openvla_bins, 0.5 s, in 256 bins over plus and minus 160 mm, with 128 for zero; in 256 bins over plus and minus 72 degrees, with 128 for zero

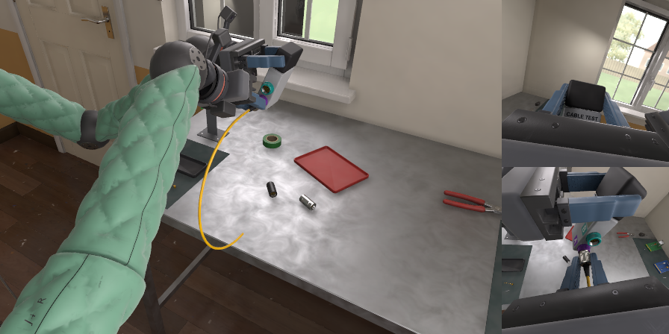R 6 -124 786, 57 12 81, 82 -4 -57, 20. L 68 -215 772, 86 14 -48, -49 46 -74, 60. Camera 1578, 0 -80 -60

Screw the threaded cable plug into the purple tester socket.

130 130 127 172 88 194 0 128 128 128 128 128 128 115
